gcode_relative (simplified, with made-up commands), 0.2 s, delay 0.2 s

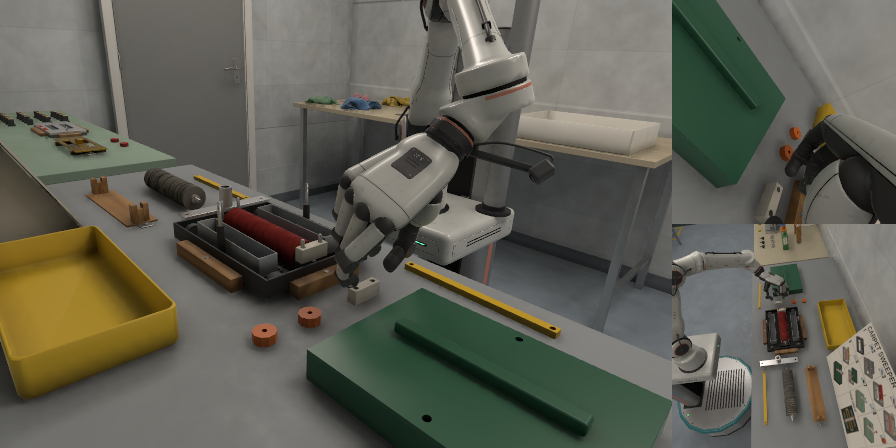R 592 317 862, 1 -34 -94, 100 0 1, 35, tips 22 27 163, 22 106 164, 9 62 105, -14 57 94, -30 55 84. Camera 1016 686 1145, -65 -67 -35, -73 68 4

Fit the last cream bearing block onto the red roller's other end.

G91 G1 X-0.2 Y-5.2 Z-12.4 A0.0 B0.0 C0.0 S35.3
